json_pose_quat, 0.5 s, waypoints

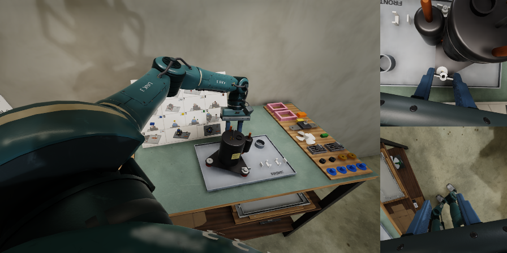R 366 -329 278, -1 0 -100, -57 -82 1, 48. L 541 301 83, -22 -26 -94, -76 64 0, 35. Base. Head 48 41. Camera 85 63 555, 50 56 -66, 75 -67 0
{"right": {"position": [0.366, -0.329, 0.278], "rotation": [0.002, 0.954, -0.301, -0.004], "gripper": 0.048}, "left": {"position": [0.541, 0.301, 0.083], "rotation": [0.155, 0.415, -0.893, 0.072], "gripper": 0.035}, "base": [0.000, 0.000, 0.000], "head": [0.843, 0.721]}

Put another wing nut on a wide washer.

{"left": {"position": [0.539, 0.298, 0.064], "rotation": [0.159, 0.415, -0.893, 0.073], "gripper": 0.000}}
